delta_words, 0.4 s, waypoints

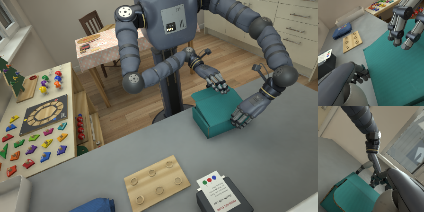R 181 523 667, 25 88 -41, 45 -48 -75, 96, tips 16 -20 120, 21 104 125, 4 107 125, -12 107 122, -27 101 104. L 251 583 534, -7 98 19, 92 -1 39, 72, tips 11 -3 125, 18 -90 125, 4 -90 125, -13 -91 122, -27 -89 109. Base. Camera 1410, -12 65 75, 98 17 0

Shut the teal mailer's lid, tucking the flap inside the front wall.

R right 2 down 2 near 12 tipnear 2 cw 1 tipright 1 close 13t499524506i500495502m500497500r500492500l499498501 L left 2 down 1 away 3 tipaway 0 close 21t504484500i502509500m500504500r500500500l499497499 B500500500
